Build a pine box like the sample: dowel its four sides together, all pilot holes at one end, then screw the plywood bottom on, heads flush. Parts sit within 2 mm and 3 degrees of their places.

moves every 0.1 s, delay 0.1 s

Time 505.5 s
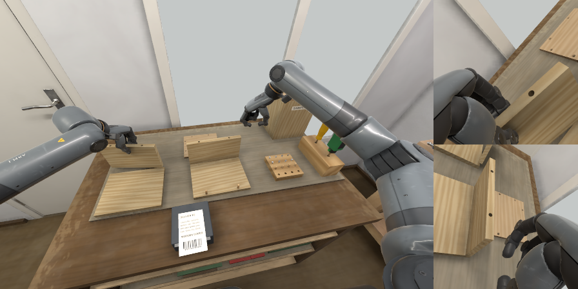C543 R542597383516599497406516530012t517527607i526568609m506544575r487540566e598567305 L418611363500600500485500401009t517465623i525439625m506440624r486442622e378566255 E492543

R524500477501509504500t500500501i500496500 L513498490500519500500
R525501476501511504500t500502501i500497501m500500501r500500501 L513499489500519500500
R524502477502511504500t500503500e530493464 L512499489500519500500
R524503478502512504500t500502499i500497499r500500499e529488461 L511499490500519500500
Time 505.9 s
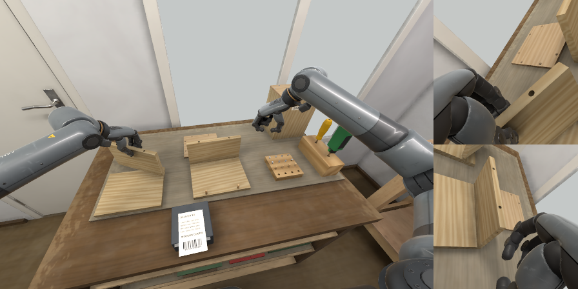C543 R552597373510599498410510543011t518527608i526564609m506544575r487540567e611567293 L423610358500600500457501410009t517465623i525439625m506440624r486442622e377565254 E492543

R521505480501512505500t501512495i499488494m500500497r500500497 L512499490500519500500
R517510483501510504500t499500500i500500501m500500499r500500499 L512499490500519500500
R514516486501508503500t500503499i500498500 L512500490500519500500
R512520489501506502500t499496502i500507503m500500502r500500502 L512499490500519500500
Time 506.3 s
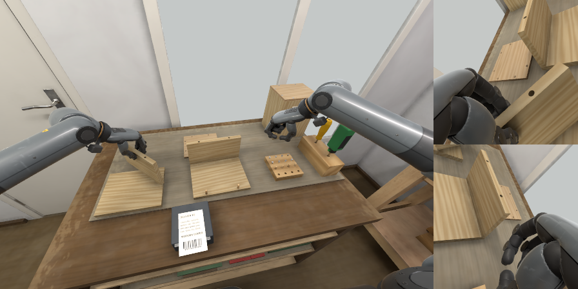C543 R560600365504600499418503557002t518533606i525558607m506544574r487540565e621562278 L428610354500600501433501425009t517465623i525439625m506440624r486442622e377564254 E492543

R510524491501505502500t500498501m500500501r500500501 L512499490499519500500
R509528491501505502500 L513499490500519500500
R508528492500504502500 L513499490500519500500
R505518495500502501500 L513499490500519500500e504501510
